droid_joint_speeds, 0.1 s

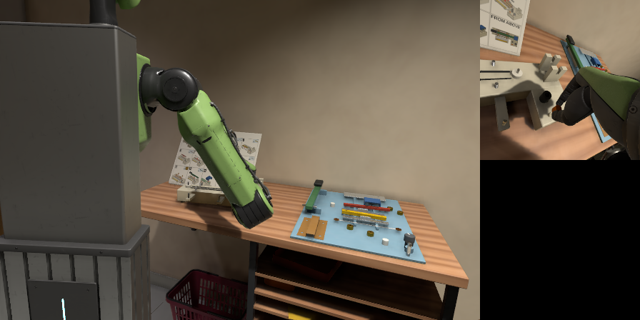R joints -5 33 140 -115 63, 369 -325 920, 2 -1 -100, 59 -81 2, 4, tips 15 33 124, 16 60 126, 6 44 67, -10 41 59. Torso joints 707. Base. Camera -659 -333 1235, 98 2 -20, 3 -100 4

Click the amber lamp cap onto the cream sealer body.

[-0.10, -0.02, -0.08, 0.16, 0.04, 1.00, 0.000, 0.000, 0.000, 0.000, 0.000, 0.000, 0.000, 0.000, 0.000, 0.000, 0.000, 0.000, 0.000, 0.000, 0.000, 0.00]
